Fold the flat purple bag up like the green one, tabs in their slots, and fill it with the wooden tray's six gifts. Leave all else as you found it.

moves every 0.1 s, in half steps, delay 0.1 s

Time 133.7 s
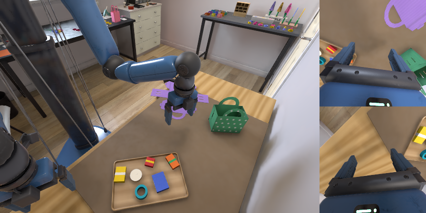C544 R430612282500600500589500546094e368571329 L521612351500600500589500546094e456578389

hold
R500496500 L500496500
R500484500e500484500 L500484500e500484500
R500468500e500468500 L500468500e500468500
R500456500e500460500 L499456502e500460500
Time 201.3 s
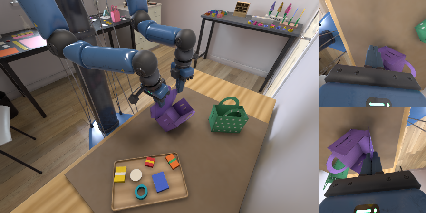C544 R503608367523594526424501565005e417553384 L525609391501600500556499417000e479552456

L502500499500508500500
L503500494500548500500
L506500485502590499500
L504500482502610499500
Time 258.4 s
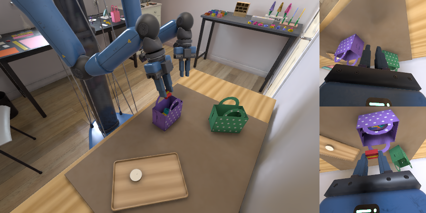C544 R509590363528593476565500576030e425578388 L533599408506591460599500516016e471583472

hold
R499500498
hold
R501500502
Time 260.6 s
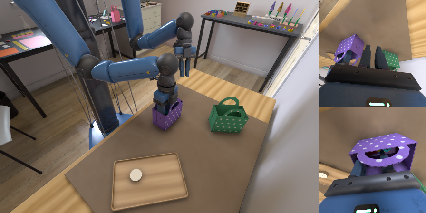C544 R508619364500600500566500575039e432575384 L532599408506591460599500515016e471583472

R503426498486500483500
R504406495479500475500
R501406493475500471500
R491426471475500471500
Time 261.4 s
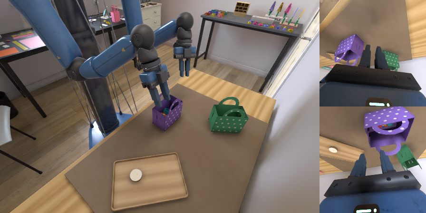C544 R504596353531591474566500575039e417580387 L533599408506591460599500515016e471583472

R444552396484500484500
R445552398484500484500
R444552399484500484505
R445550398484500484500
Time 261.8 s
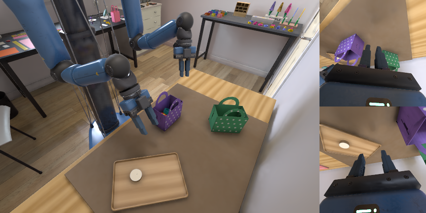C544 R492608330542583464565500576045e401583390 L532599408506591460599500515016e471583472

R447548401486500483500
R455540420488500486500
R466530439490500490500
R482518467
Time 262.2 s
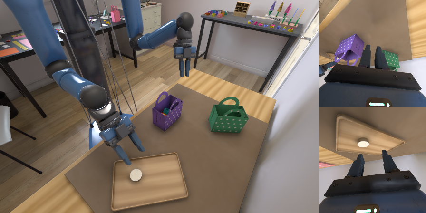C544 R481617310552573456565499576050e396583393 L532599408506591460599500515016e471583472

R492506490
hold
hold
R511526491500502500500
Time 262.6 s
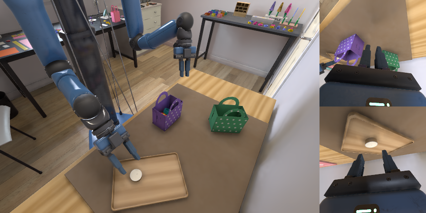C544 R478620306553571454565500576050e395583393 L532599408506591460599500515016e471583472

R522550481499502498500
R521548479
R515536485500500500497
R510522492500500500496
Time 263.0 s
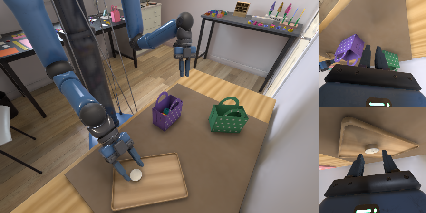C544 R482628303554571454566500575050e398583390 L532599408506591460599500516016e471583472

R505510497
hold
hold
R500498500500500500497
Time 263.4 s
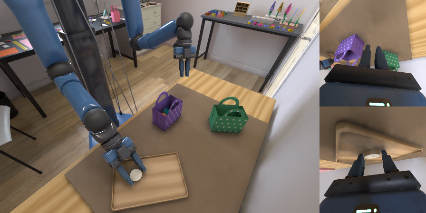C544 R483631301554571454566500575047e399583389 L532599408506591460599500515016e471583472

R500500500
R500500500500500500497
hold
R498498501500500500497
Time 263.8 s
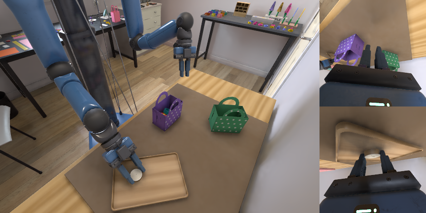C544 R483631301554571454566500575041e399583389 L532599408506591460599500515016e471583472

hold
R500500500
R500496500
R496470505
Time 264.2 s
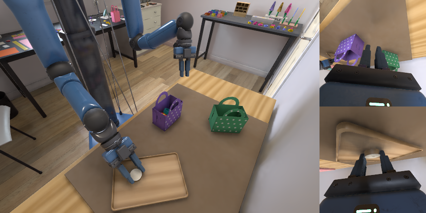C544 R483631301554571454566500575039e399583389 L532599408506591460599500516016e471583472

R494442517501500502500
R506432544504500507500
R526434570508500510500
R541440590511500512500
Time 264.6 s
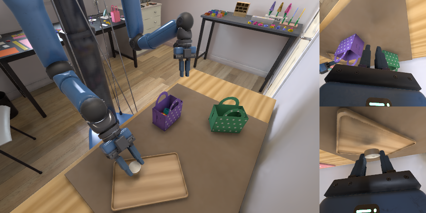C544 R483621306552572455566500575039e398583391 L532599408506591460599500515016e471583472

R549446601512500514500
R551448604513500516500
R551448604515500515500
R552448606515500515500
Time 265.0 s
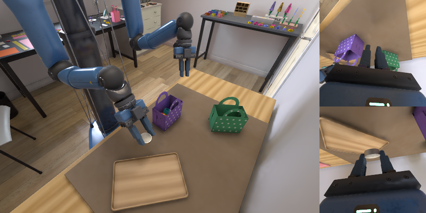C544 R492608327544581461566501575039e401583390 L532599408506591460599500516016e471583472

R552448606513500516500
R551448604513498516500
R549450601515498515500
R540458585512500514500
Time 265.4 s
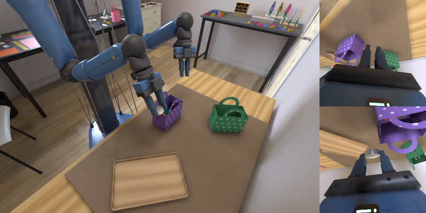C544 R503597350535589469566501575039e414581388 L532599408506591460599500516016e471583472

R531468563508500510500
R518482536505500504500
hold
hold
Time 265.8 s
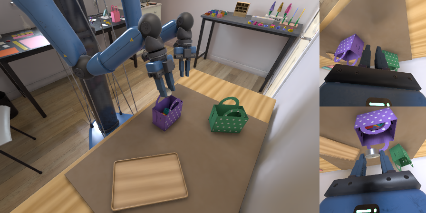C544 R510590364528592474566501575039e426577389 L533599408506591460599500516016e471583472

hold
R498530501510498510500
R499560503520498519500
R500572500523500524500
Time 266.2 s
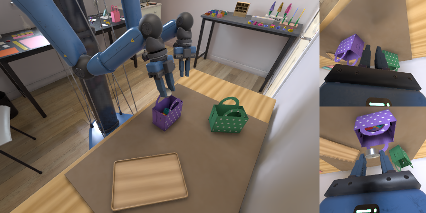C544 R510592364525594478566500575039e427577388 L532599408506591460599500515016e471583472

R500572500523500524500
R497572502520500523500
R495566503518500520500
R494554506512500514500
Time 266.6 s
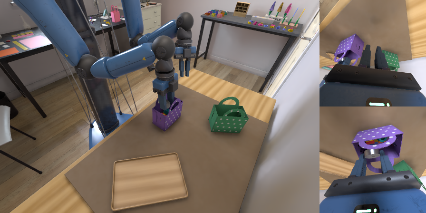C544 R510609364508600494566500575039e431575385 L533599408506591460599500516016e471583472

R496540505507500508500
R497524504
R497510502501500502509
R497504502
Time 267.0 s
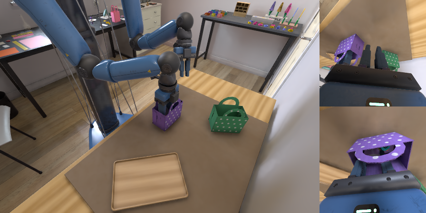C544 R509618365500600500566500575039e433574384 L532599408506591460599500516016e471583472

R500500500
hold
hold
hold
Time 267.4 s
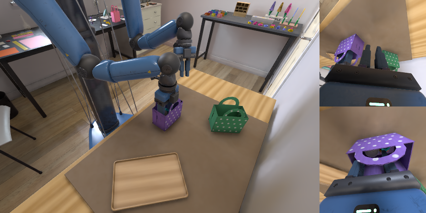C544 R509619365500600500566500575048e433574384 L532599408506591460599500516016e471583472

R500464500492500490500 L500500500500500500540
R502426499485500481500 L500500500500500500540
R502406499479500475500 L498498501500500500540
R499402494475500471507 L498498501500500500540
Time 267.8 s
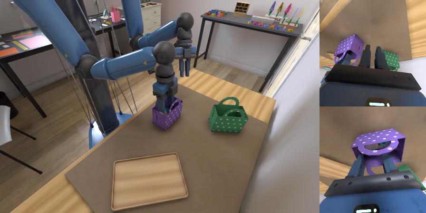C544 R509608365509599493566499575048e430575385 L533599408506591460599500515016e471583472

R481410478475500471500 L500498500500500500540
R456426463477500476520 L500500500500500500540
R429450446483500482500 L499500498500500500540
R411470435487500484524 L499500498500500500540
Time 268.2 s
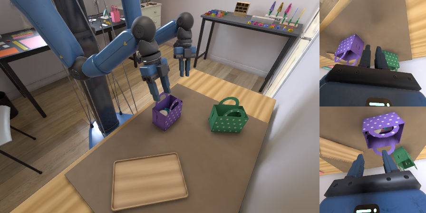C544 R503590359529593476565499576058e422579388 L533599408506591460599500515023e471583472

R419482440490500490500 L498498501502500499529
R439488456492502493500 L498498501
R467492477
R490498494497500499500
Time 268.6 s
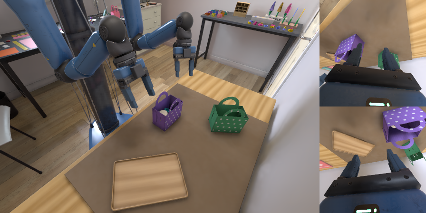C544 R487587348535589470566499575075e407582389 L532599408506592460599500515059e471583472

hold
hold
L500500500
hold
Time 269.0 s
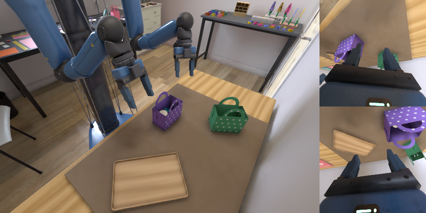C544 R487587348535588469566500576075e406582389 L532599408506592460599500515060e471583472

hold
hold
hold
hold
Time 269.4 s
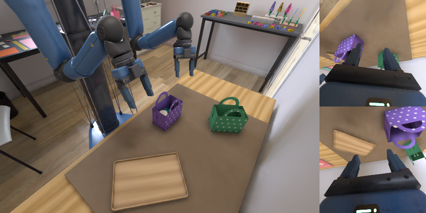C544 R486587348535588469566500575075e406582389 L532599408506592461599500515060e471583472

hold
hold
hold
hold
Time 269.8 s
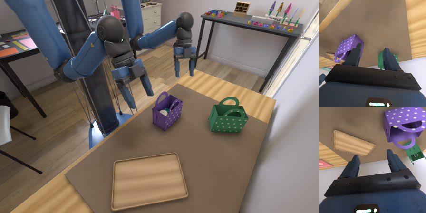C544 R487587348535588469566500575075e406582389 L532599408506592461599500515060e471583472

done
